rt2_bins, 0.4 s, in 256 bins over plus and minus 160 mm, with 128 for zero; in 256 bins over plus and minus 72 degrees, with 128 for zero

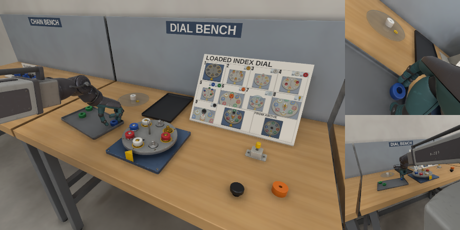R 673 43 28, 0 0 -100, 98 -22 0, 42, tips 15 19 122, 24 76 123, 7 76 123, -9 31 79, -18 32 70. Base. Camera 138 -590 494, 74 45 -50, 50 -86 -3

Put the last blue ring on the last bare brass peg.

0 126 128 125 128 128 128 140 128 128 128 128 128 128 128 128 128 128 128 128 128 128 128 128 128 128
